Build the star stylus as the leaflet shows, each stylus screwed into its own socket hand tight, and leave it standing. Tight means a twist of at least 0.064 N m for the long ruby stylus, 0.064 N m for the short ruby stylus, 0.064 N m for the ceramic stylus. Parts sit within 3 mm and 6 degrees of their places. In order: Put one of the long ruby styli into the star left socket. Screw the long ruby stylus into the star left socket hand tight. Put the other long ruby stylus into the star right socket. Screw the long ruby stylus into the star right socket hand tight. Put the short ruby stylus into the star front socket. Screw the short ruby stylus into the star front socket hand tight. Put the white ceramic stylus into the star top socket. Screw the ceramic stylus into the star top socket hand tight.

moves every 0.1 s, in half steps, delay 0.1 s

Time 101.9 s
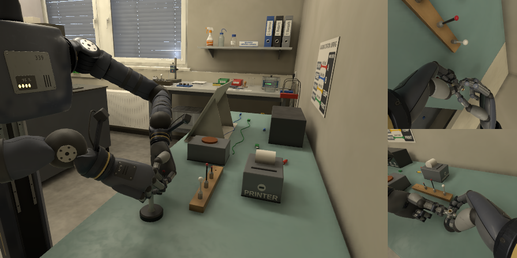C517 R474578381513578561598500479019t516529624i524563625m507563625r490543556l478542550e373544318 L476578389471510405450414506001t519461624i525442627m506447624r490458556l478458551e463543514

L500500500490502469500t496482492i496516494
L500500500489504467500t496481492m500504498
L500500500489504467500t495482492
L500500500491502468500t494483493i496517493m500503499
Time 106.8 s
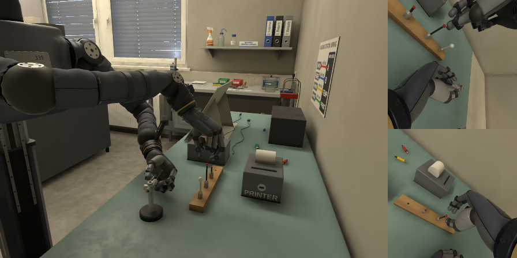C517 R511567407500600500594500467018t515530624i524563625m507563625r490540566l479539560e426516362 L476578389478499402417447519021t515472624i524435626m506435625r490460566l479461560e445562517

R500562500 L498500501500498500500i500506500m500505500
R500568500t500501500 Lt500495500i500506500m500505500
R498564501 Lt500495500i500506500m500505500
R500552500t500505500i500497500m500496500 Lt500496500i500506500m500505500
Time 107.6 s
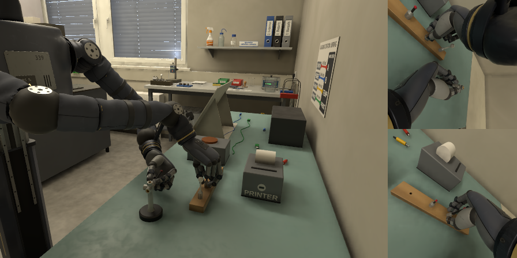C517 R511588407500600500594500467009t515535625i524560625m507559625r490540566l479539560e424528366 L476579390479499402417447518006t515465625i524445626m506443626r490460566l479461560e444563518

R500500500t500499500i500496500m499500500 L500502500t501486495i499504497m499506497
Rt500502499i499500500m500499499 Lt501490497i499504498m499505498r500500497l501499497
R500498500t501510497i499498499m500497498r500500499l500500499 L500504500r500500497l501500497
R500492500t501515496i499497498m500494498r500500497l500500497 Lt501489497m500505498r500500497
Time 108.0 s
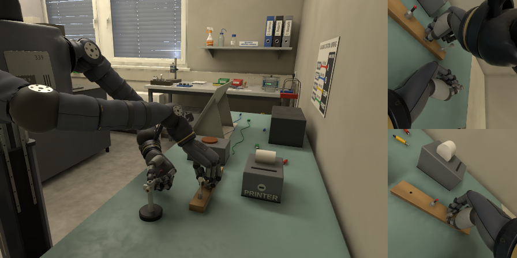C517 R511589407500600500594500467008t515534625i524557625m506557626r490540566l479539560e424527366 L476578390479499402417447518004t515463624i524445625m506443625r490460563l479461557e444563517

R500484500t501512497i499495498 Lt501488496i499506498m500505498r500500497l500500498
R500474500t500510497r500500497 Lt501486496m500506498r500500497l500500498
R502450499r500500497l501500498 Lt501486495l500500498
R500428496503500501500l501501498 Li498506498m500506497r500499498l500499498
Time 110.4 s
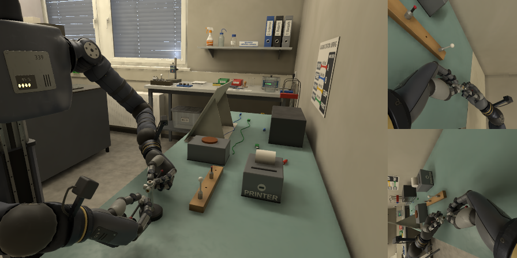C517 R472578366520504598573566482004t515538624i524557625m506557626r490543556l478542551e363553321 L476579390479500402417447518004t516463624i524446625m506444625r490457556l478458550e444562517

hold
hold
hold
R500500509502498499500
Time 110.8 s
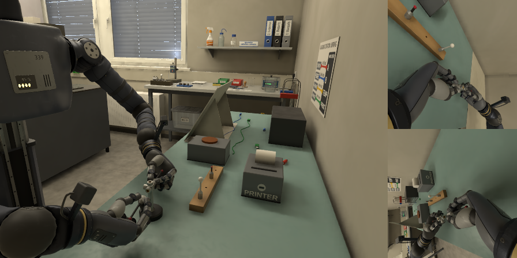C517 R471578367521500598573567484004t515538624i524557625m506557626r490543556l478542551e363554322 L476579390479500402417447518004t516463624i524445625m506443625r490457556l478458550e444562517

R500500521
R502500524
R504500519
R503500514
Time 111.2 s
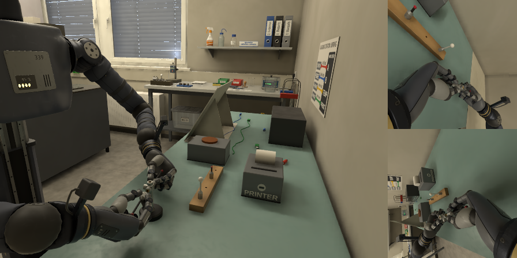C517 R472578371520500598573567485004t515538624i524557625m506557626r490543556l478542551e363555323 L476579390479500402417447518004t516463624i524445625m506443625r490457556l478458550e444562517

R503500510
R502500508
R502500508502500503500
R502500508504500516500e512484489 Lt499487495m500505498
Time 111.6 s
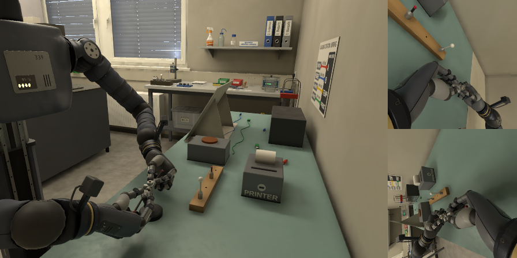C517 R472578372521500598573567485004t515538624i524557625m506557625r490543556l478542551e363555323 L476579390479500402417447518004t516463624i524446625m506444625r490457556l478458550e444562517

R504500507507500533500t500511496i498494498m500493497
R504500507513498559500t501513496
R503500505519498583500i498493497
R503500501520500594500m499492496
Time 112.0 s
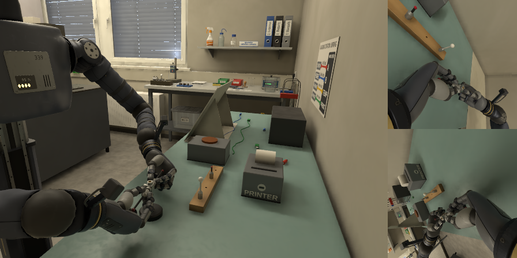C517 R472578373521499598546588491004t515537624i523556625m507557625r490543556l478542551e369550320 L476579390479500402417447518004t515463624i524445625m507443625r490457556l478458550e444562518

R504500503521500596500t501514495i499494498
R504500503521498596500t502514495i499495498
R503500501520498594500
R503500501519498588500
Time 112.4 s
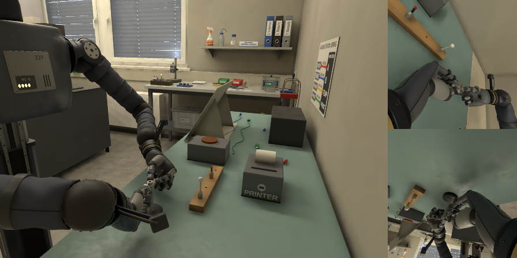C517 R473578373521499598477597506004t514537624i523556625m506557625r490543556l478542551e386542323 L476579390479500402417447518004t515463624i524446625m507443625r490457556l478458550e444562518

R503500501518498582500
R501500497514500561500
R499498494507500533500
R497498490504500511500t502511496i499495498m500493497
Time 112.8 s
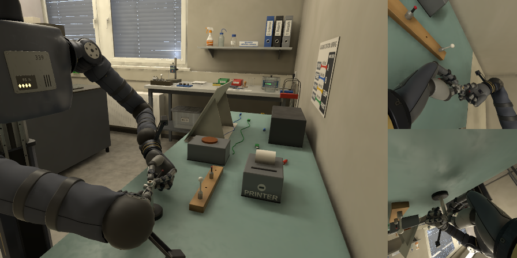C517 R473578373521500598432572515004t514538624i523556625m506557625r490543556l478542551e403538335 L476579390479500402417447518004t515464624i524446625m507443625r490457556l478458550e444562517

R497500490502500503500t502510497m500494498
Rt502511496m500493497
Rt502512496i499494498m500492496
R500500496t502513496i498493498
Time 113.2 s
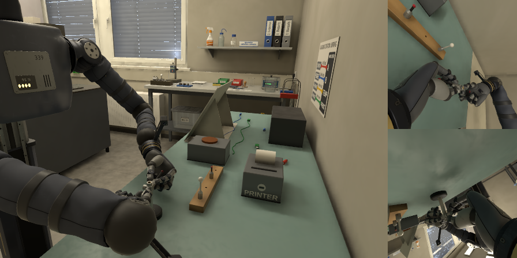C517 R473578372521499598430569515004t515538624i524557625m506557626r490543556l478542551e406537337 L476579389479500402417447518004t515463624i524445625m507443625r490457556l478458550e444563517

hold
Rm499492496
R500500500
R499502507
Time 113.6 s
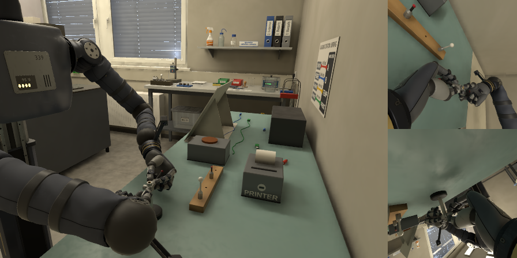C517 R473578372521499598430569515004t515538624i523557625m506557626r490543556l478542551e406537337 L476579389479500402417447518004t515463624i524445625m507443625r490457556l478458550e444563517

R500502509500500496500t501506498i500497499m500496499
R501502506497500490500t501500500i500501500m501501500e489498485
R502502503492500470500t500499500i500502500m501502500
R499500503486500439500t500498500i500504500m500504500
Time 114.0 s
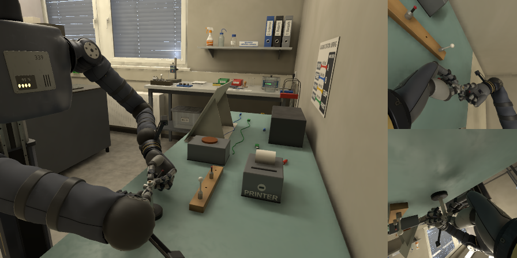C517 R473578373521500598434574514006t515536625i524557625m507557625r490543556l478542551e404537336 L476579390479500402417447518004t515463624i524445625m507443625r490457556l478458550e444562517

R498500501481500417500
R497500499479500402500i500501500
R499500498477502389500e395532456
R499500498475502386500
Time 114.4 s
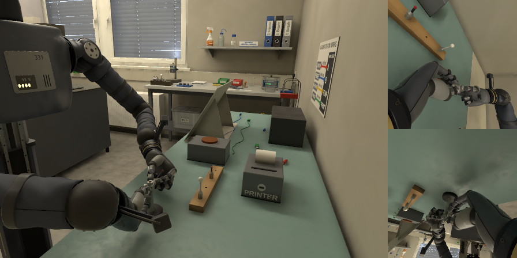C517 R473579374520499598495600502011t515534625i524560625m506561625r490543556l478542551e387541323 L476579390479500402417447518004t515463624i524445625m507443625r490457556l478458550e444562517

R497500499474502388500
R499500498475502395500
R499500498478502400500t500503500m500498500r500498506l500498505
R499502498481502412500t500506500i500496500m500495500r500498510l501497508
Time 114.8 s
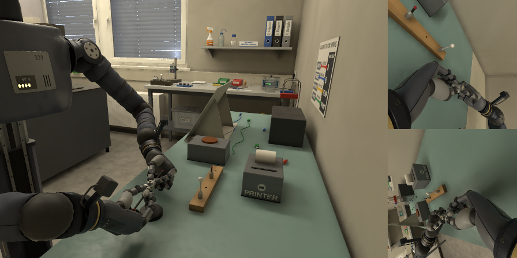C517 R473578374520500598570571486011t515534625i523560625m506561625r490543556l478541551e367552321 L476579390479500402417447518004t515463624i524445625m507443625r490457556l478458550e444562517

R499504498484502426500t500506500m500495500r500498509
R502504499492502457500i500501500m500499500
R502502499500502491500t500506497i499498499m500498498r500500501
R501500502509500532500t500512495i499496498m500496497r500500497l500501498
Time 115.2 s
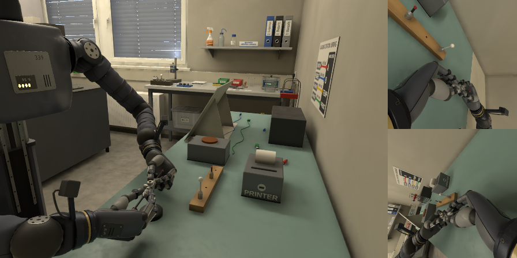C517 R472579374520500598592533481007t516537626i524559626m506558626r490540566l479538559e360565332 L476579390479500402417447518004t515463624i524445625m507443625r490457556l478458550e444562517

R503500501516500565500t500514495i499494498m500494497l501500497e525434438
R502500499518500586500t500510496i499495498m500495498r500500497l501500497
R501502497522500600500t501511496r500500497l501501497
R501502497523498611500r500500497l500500497
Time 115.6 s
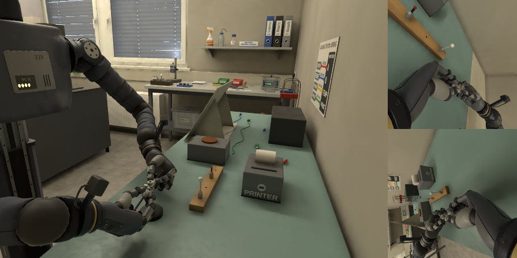C517 R473578374521499598564576487005t515538624i523558625m507558625r490540563l479539556e365554322 L476579390479500402417447518004t515463624i524445625m507443625r490457556l478458550e444562517

R501502497525498614500m499495498r500500497l500500498
R501502497525500614500t501513496m499495498r500500497l500500498
R501504497523498611500t502515495i499495499m499494498l500501498
R502504499524498604500r500501498
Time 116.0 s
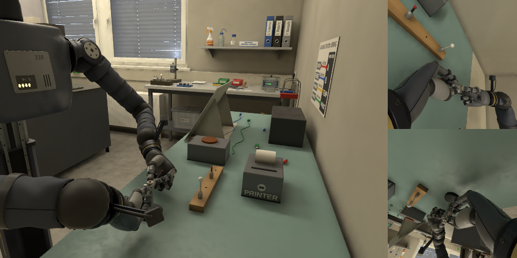C517 R473578373522499598484599504005t515537624i523557625m506557625r490540559l479539553e383542322 L476579390479500402417447518004t515463624i524445625m507443625r490457556l478458550e444562517

R500502500519498588500l500501499
R500502500515498567500t502512496i500497499m500496498
Rt501504499i500499499m500499499
R498502501501500497500t500499500i500501500m500501500r500499501l500499501
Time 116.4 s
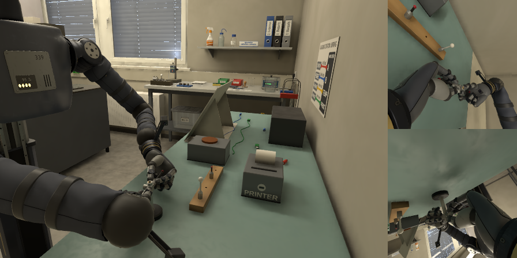C517 R473578373521500598432572514005t515538624i524557625m506557625r490541558l479540552e403537334 L476579390479500402417447518004t515463624i524445625m507443625r490457556l478458550e444562517

R498502501493500458500t500497500i500502500m500502500e455506456
R500502500485500428500i500502500
R497500499480500411500
R498500501478500395500i500499500
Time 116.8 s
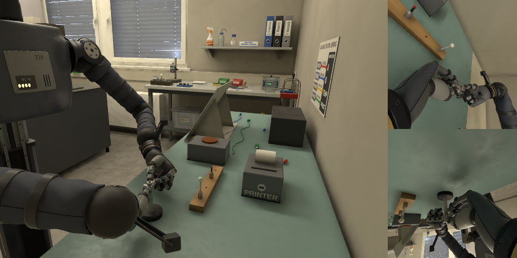C517 R473579373521500598463593508010t515534625i524559625m506559625r491540559l478539553e395538328 L476579389479500402417447518004t515463624i524445625m507443625r490457556l478458550e444562517

R498498501476500387500e396536462
R498498501475502386500
R500498500476502387500
R500500500476502396500
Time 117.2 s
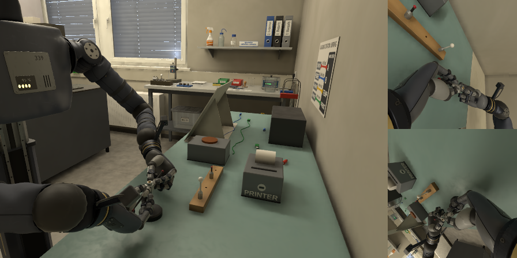C517 R472578374520499598544589492010t515534625i524558625m506559625r491540559l478539553e374546319 L476579390479500402417447518004t515463624i524445625m507443625r490457556l478458550e444563517

R500502500479502404500t500506500i500496500m500495500r499500507l500500507
R502502499481502417500
R501502497487502436500t500502500i500495500m500495500
Rt500504499i500499500m500499499r500501502
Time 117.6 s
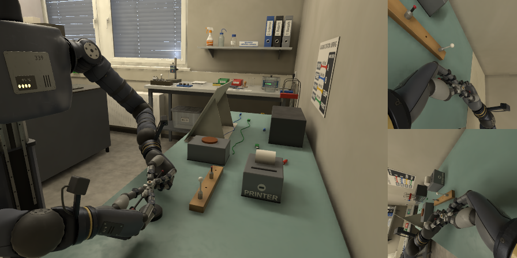C517 R472578373520500598589541482006t515536625i524557626m506557626r490540565l478539559e361561328 L476579390479500402417447518004t515463624i524445625m507443625r490457556l478458550e444563517

R501502502503502505500t500510497i499497499m500496498r500501500l501500499
R501500502511500544500t501515495i498495498m500495497r500500497l501500497e513452454
R502498499516500574500t500513496r500500497
R502500499520500592500t501511496r500500497l501500497
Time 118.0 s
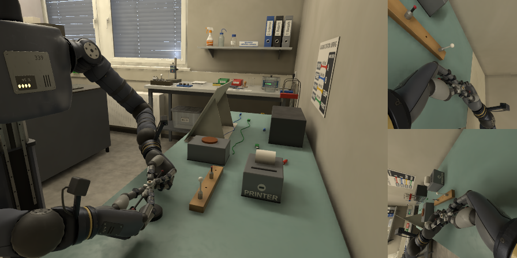C517 R472578374520499598582554484004t515537625i524556626m506556626r490540564l479539558e361560327 L476579390479500402417447518004t515463624i524445625m507443625r490457556l478458550e444562517

R502500499525500605500t501512496i499494497r500500497l501500498
R502502499524500613500t502513495m500494497l501501498
R503502498525498614500t502514495i499493497r500500497l500500498
R503502496524498613500t502516495m500494497l500500498
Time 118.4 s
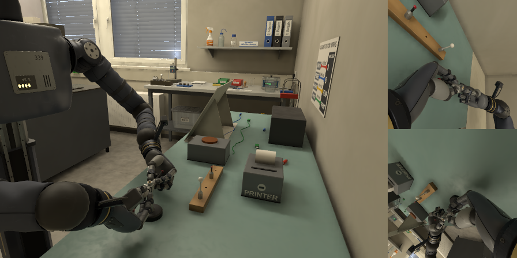C517 R473578374521499598518598497004t515537625i524556625m506556625r490540561l479540555e375545319 L476579390479500402417447518004t515463624i524445625m507443625r490457556l478458550e444562517

R503502496524498608500r500501497l500500498
R502502499522500597500l500501498
R502502499518500582500r500501498l500501498
R502502499513498557500
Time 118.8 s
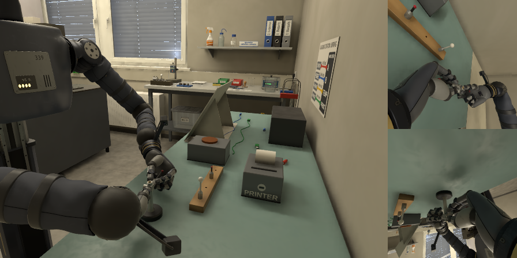C517 R473578373521500598444582513004t514537625i524556625m506556625r490541558l479540552e397538329 L476579389479500402417447518004t515463624i524445625m507443625r490457556l478458550e444563517

R500502500507498528500
Rt503515495m499492497r500501499l500501499
R499502498
hold
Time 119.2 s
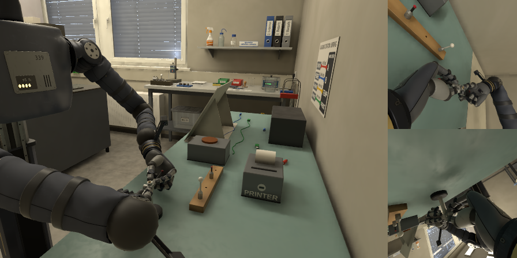C517 R473578373521500598429569515003t514537625i524556625m506556626r490541557l478541551e406536337 L476579389479500402417447518004t515463624i524445625m507443625r490457556l478458550e444563517

R499502498500502496500t502509497i499496499m500496498
R496500497497504490500t500501500i500499500m501500500e474500471
R495500498493506474500t500499500i500501500m500502500r500499500l500499500
R497500499485504444500t499498500i500503500m500503500
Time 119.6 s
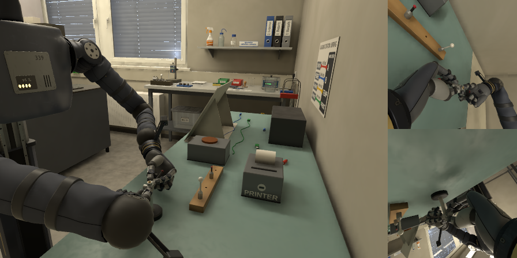C517 R473578373522501597434573515005t515536625i525556626m506556626r490542556l478542551e403537334 L476579389479500402417447518004t515463624i524445625m507443625r490457556l478458550e444563517

R497500499479500418500t499497500i500504500m500504500
R497498499474498400500i500503500
R498498501472500389500i500501500e397524455
R499498503472500385500i500499500
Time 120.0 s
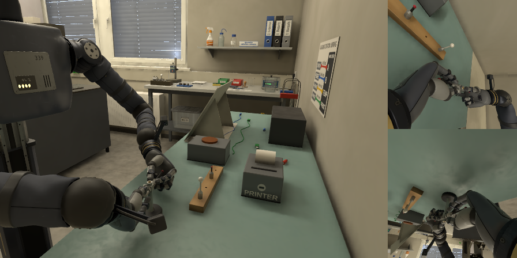C517 R472579373523501597492600501012t514533625i525560625m506560626r490541556l478541551e386540322 L476579389479500402417447518004t515463624i524445625m507443625r490457556l478458550e444563517

R498498501471500388500t500500499r500500504l500500503
R500498500474500396500t501501499i499500500r500499504l501499503 Lt500487496m499506497
R500498500475500402500r500500507l501499506
R501500502478500411500t501506500i499494500m500494499r500500507l501499506
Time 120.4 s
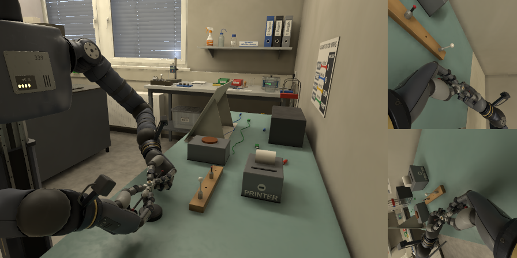C517 R472578373523501597566573484012t514533624i524560626m506560626r490540560l478540554e366549319 L476579389479500402417447518004t515463624i524445625m506443625r490457556l478458550e444562517

R501500502483500425500t500505500i500494500
R500502500488502450500t500505500i500500499m500497500
R499500498497502483500t500503499i499497499m500498499
R500498500507502521500t501509497i499495498m500496498r500500498l500500499
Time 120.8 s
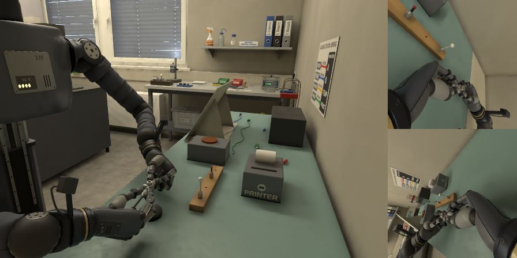C517 R472578373523501597592533478006t515536625i524558626m506557626r490540566l479539559e359563330 L476579390479500402417447518004t515463624i524445625m506443625r490457556l478458550e444562517

R503498501515500556500t501513495i498491498m500493497r500500497l500500497e522436442
R502500499520500576500t501514494i498492497m500493496l501500497
R502500499524502592500t502514495i498492497m499492496r500500497
R500500500526502604500t502512496i499494498m499493497r500500497l501501498
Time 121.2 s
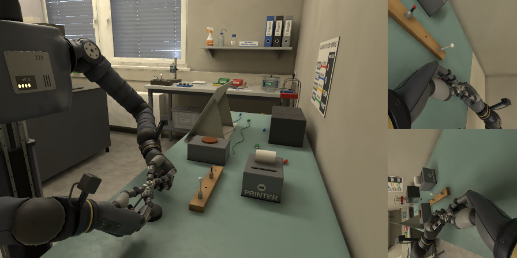C517 R472578374523500597568572484004t514537624i524555625m507557625r490540563l479539556e363553321 L476579389479500402417447518004t515463624i524445625m506444625r490457556l478458550e444562517

R501500497528500611500t502511497l500500498
R501500497528500612500t502512496r500500497l500500498
R502500499527500613500t503514496i498494498m500493497l500500498
R502500499528498612500t503515495i498493498r500500497l500501498
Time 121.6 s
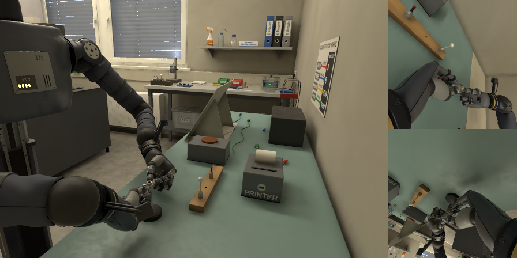C517 R472578373524500597491600502004t514537624i524555626m506557625r491540560l479540554e380541319 L476579389479500402417447518004t515463624i524445625m506444625r490457556l478458550e444563517

R502500499526500596500l500501498
R502500499519500574500t502512496i498494498
R500500500511500540500t501505499i499497499m500497499r500501500l500499500
R500500500502500503500t500499500i500501500m500501500r500500501l500499501e508492502
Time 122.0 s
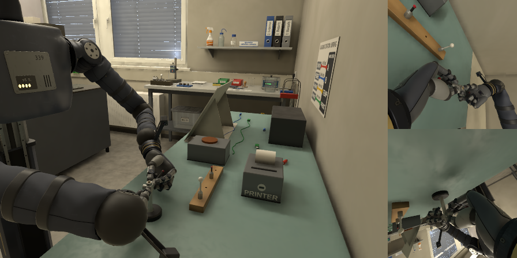C517 R473578373524501597433572515004t515538624i524556626m506557626r491540558l479541552e400537331 L476579389479500402417447518004t515463624i524445625m506444625r490457556l478458550e444563517

R497500499491498464500t500498500i500502500m500502500
R497500499482498427500t500497500i500503500m500503500
R498502501477500405500m500503500
R500500500473500394500i500502500m500501500
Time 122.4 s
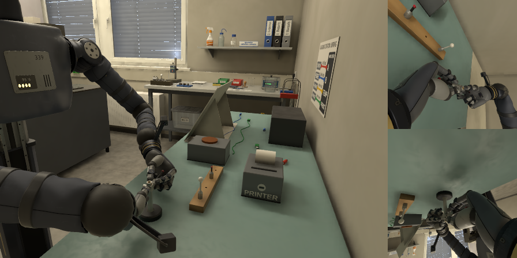C517 R472578373523501597462592508010t515534625i524558626m506559626r491540559l478540553e394537326 L476579389479500402417447518004t515463624i524445625m506444625r490457556l478458550e444562517

R500498500471500388500
R498498501471500383500e402540481
R498498501472500389500i500501500r500500502l500500502
R498498501475500402500
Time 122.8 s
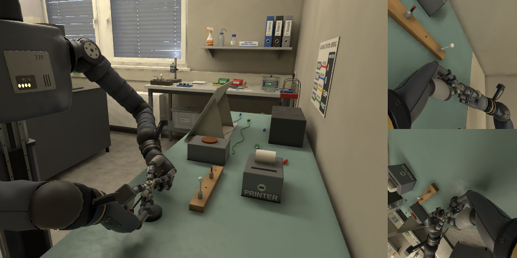C517 R472578373523500597544589489011t515533625i524560626m506560626r491540559l478540553e373544318 L476578389479500402417447518004t515463624i524445625m506443625r490457556l478458550e444562517

R500500500477500410500t500505499i500494499m500496499r499500507l500499506
R500500500480502419500t500506500i500493500m500494500
R500502500483502434500i500493500m500499500
R500502500491502464500t501502499i499498499m500499499
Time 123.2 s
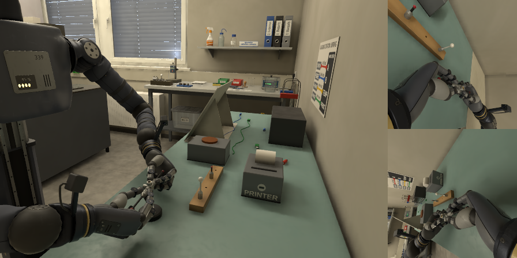C517 R472578373523501597588543479006t515536625i525556626m506557626r490540565l478539559e360558325 L476579390479500402417447518004t515463624i524445625m506444625r490457556l478458550e444562517

R500502500499502498500t501508496i498496497m500496497r500500499l501501499
R501500502509500536500t501513495i498495497m500494497r500500497l501501497
R503498501518500565500t501510497i499495498m500495498
R502500499522500584500r500500497l501500497e545418441
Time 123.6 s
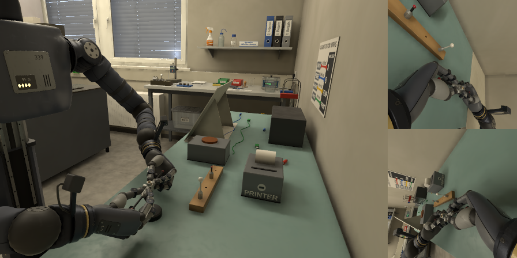C517 R472578374523501597584551480004t515537624i524556625m506557625r490540564l479540557e360560326 L476579389479500402417447518004t515463624i524445625m506444625r490457556l478458550e444562517

R501500497524500596500t501508497r500500497
R501500497526502607500l500500498
R502500499528502611500t501510497i498495498r500500497l500500498
R502500499528500612500t501511496i498494498m499494497l500500498
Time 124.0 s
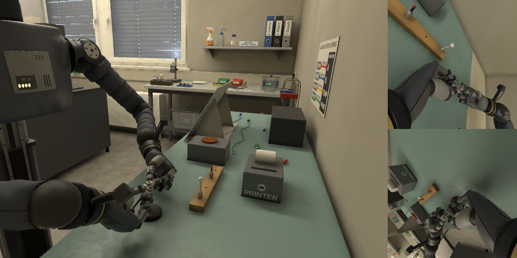C517 R472578373524500597525596493004t515537624i524556625m507557625r490540561l479540555e372544317 L476579389479500402417447518004t515463624i524445625m506443625r490457556l478458550e444562517

R502502499529500614500t502513496r500501497l500501498
R502500499528500608500m499493497l500501498e605472553
R502500499523498590500m500494497r500501498 Lt499487496m500505498
R500498500517498564500r500501499l500501499
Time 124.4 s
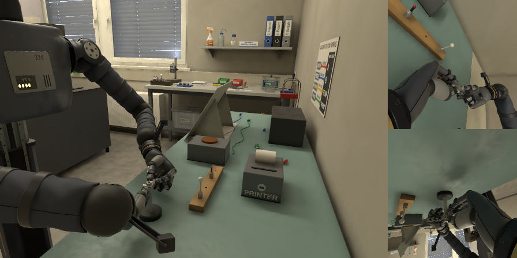C517 R473578373524501597447584512004t515538624i524556626m506557625r490541558l478541552e394537325 L476579389479500402417447518004t515463624i524445625m506444625r490457556l478458550e444563517

R500498500509500532500i498493497r500501499l500501499
Rt501509497i499495498m500495498r500501499
Rt501508498r500501499
R499500498t501509497r500501499
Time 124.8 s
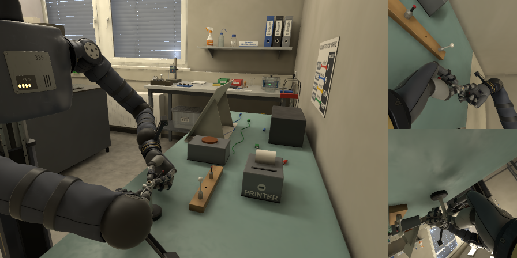C517 R473578373524501597430569516004t515538624i524556626m506558625r490542556l478542551e403536333 L476578389479500402417447518004t515463624i524445625m506443625r490457556l478458550e444562517

R497500499501502497500t500506498i499496498m500496498
R496500500499506494500t500501500i499499500m500499500
R495500498493508479500t500499500i500501500m500501500r500499501
R495500498484504443500t500498500i500503500m500503500
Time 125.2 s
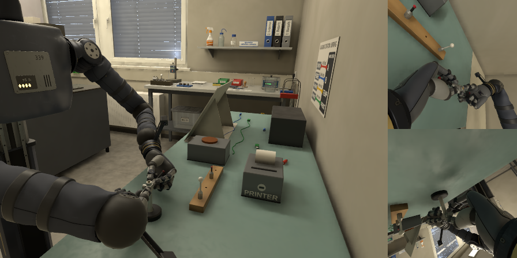C517 R472578373526501596433573517006t515537624i524557626m506558626r490542556l478542551e401536331 L476579389479500402417447518004t515463624i524445625m506443625r490457556l478458550e444562517

R495500498474500412500
R497500499468500394500e398512445
R498500501467500388500m500499500
R498500501465500389500m500499500
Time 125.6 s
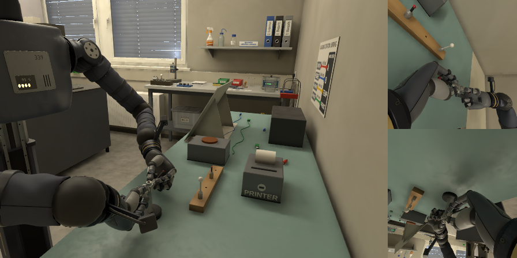C517 R472578373528501596494600501010t515535624i524559625m506561625r490541557l478542551e383538319 L476578389479500402417447518004t515463624i524445625m506443625r490457556l478458550e444562517

R500500500466500391500
R500500500469500400500
R498500501473500410500i500501500r500500502l500499501
R500500500475500418500t500504500i499495500m500495500r500499509l501497509
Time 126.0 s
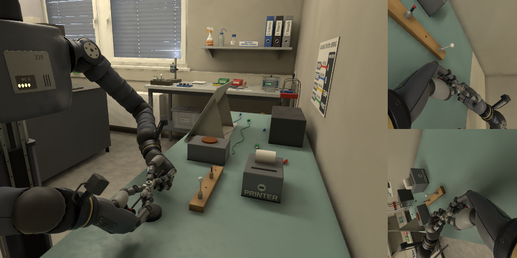C517 R471578373527501596566573481010t515535624i524560625m506560625r490541557l478542551e364548318 L476578389479500402417447518004t515463624i524445625m506443625r490457556l478458550e444562517

R501502502480500427500m500499500
R500502500485500449500t500504500i499496500
R500502500495502482500t500502499i499497499m500498499
R501500502507502517500t501507497i499495498m500495498r500500499l500501499e504476475
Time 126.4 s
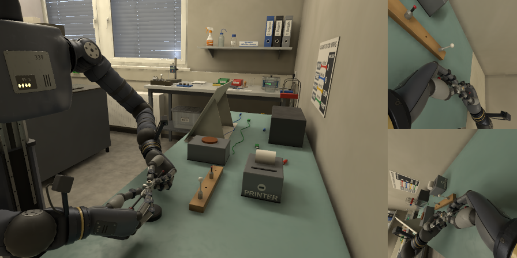C517 R471578373527502596591533474007t515537625i524558626m506559626r490540566l479539560e356563329 L476578390479500402417447518004t515463624i524445625m506443625r490457556l478458550e444562517

R501498502517500550500t501510496i499494497m500493497r500500497l501500497
R500500500521500571500i499495498m500495498
R500500500525500585500r500500497l501500497
R500500500529500596500m499495498r500500497l501500497
